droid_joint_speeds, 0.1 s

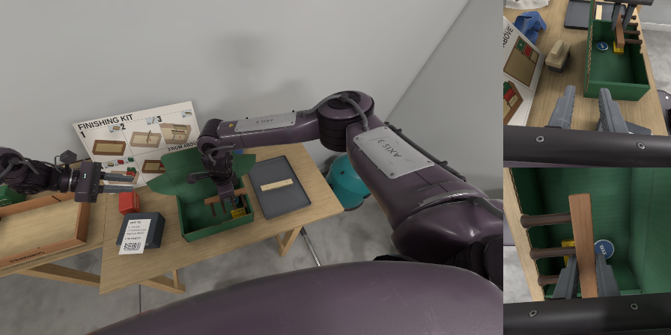R joints 80 10 -106 76 -70 -6 62, 477 -13 922, 0 0 -100, 100 8 0, 19. L joints 65 58 -79 65 -63 47 14, 538 273 1020, 6 -82 -57, -100 -7 0, 28. Torso joints 865. Camera 128 -16 1566, 56 -15 -81, -25 -97 0

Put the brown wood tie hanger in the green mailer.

[-0.11, -0.77, 0.07, -0.78, -0.07, 0.08, 0.06, 1.00, -0.01, 0.01, 0.01, 0.02, 0.01, -0.02, 0.02, 0.75, 0.000]
